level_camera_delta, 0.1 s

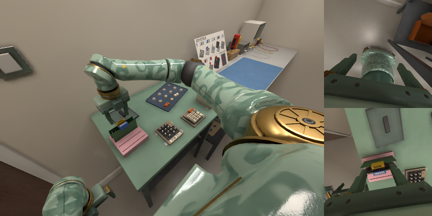R -180 374 335, -3 100 3, 71 0 70, 62. L -238 577 60, 0 100 0, 72 0 69, 110. Base. Head -44 44. Camera 1358, 0 70 72, 100 0 0

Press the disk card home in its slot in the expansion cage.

R501500500500500500500 L500500500 B500500500 E501500
